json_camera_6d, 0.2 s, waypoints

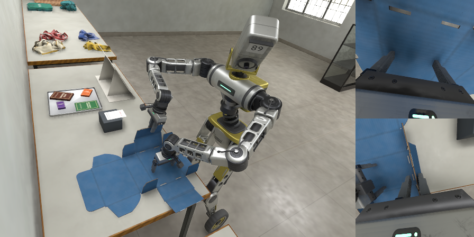R -137 52 1169, -35 75 56, -50 -65 57, 20. L -76 247 1143, -24 67 70, -85 21 -49, 100. Base. Camera 892, 14 -80 -58
{"right": {"position": [-0.137, 0.052, 1.169], "rotation": [-0.794, 0.082, -0.602, -0.500, -0.651, 0.571], "gripper": 0.020}, "left": {"position": [-0.076, 0.247, 1.143], "rotation": [0.475, 0.712, -0.518, -0.846, 0.208, -0.491], "gripper": 0.100}, "base": [0.000, 0.000, 0.000]}

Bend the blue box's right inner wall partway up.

{"right": {"position": [-0.140, 0.045, 1.167], "rotation": [-0.811, 0.071, -0.580, -0.494, -0.615, 0.614], "gripper": 0.027}, "left": {"position": [-0.078, 0.260, 1.154], "rotation": [0.473, 0.715, -0.514, -0.847, 0.210, -0.488], "gripper": 0.100}, "base": [0.000, 0.000, 0.000]}
